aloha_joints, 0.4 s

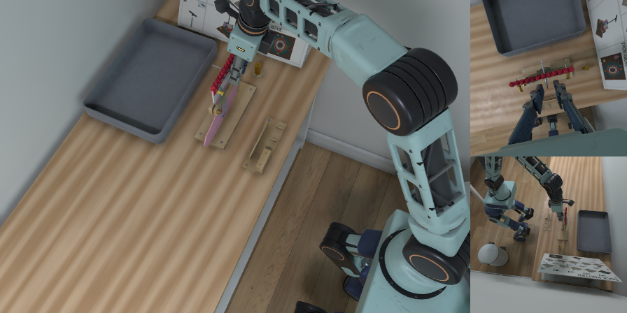R joints 13 26 -19 84 16 61 143, 558 -232 980, 20 0 -98, 2 -100 0, 27. Torso joints 254. Base. Camera 262 346 1825, 22 -39 -89, -90 -44 -3
[0.218, 0.459, -0.334, 1.473, 0.279, 1.069, 2.503, 0.19, 0.254, 0.000, 0.000, 0.000]

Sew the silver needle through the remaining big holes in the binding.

[0.218, 0.465, -0.334, 1.463, 0.280, 1.074, 2.504, 0.00, 0.254, 0.000, 0.000, 0.000]
